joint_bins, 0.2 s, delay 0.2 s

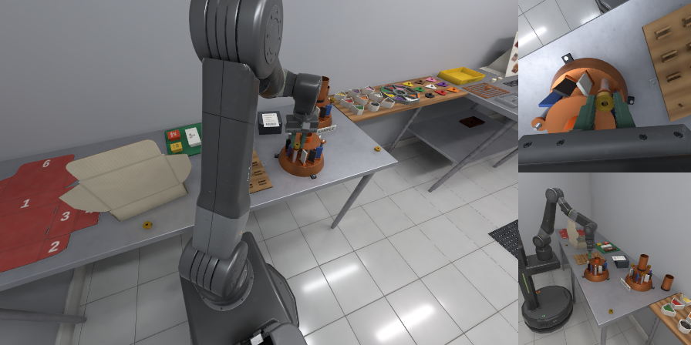R joints 48 33 82 0 65 158, 347 -416 142, 0 0 -100, 43 90 0, 25. Torso joints 418. Base. Head -26 49. Camera -99 -35 636, 58 -28 -76, -43 -90 0

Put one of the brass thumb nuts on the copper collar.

128 128 128 128 128 128 89 128 128 128 128 128 128
